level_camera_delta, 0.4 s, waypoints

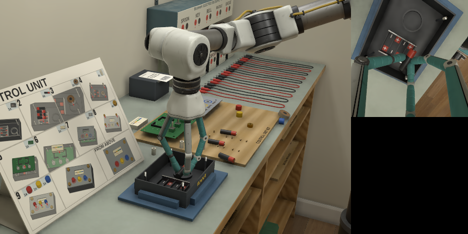R 45 543 1016, 3 100 6, 91 0 -41, 8, tips 0 -15 199, 4 7 198, -5 7 197. Base. Camera 616, 2 37 93, 100 -5 0

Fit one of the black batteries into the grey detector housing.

R497539497500499500492t500513496i492491496m508492496 B500500500
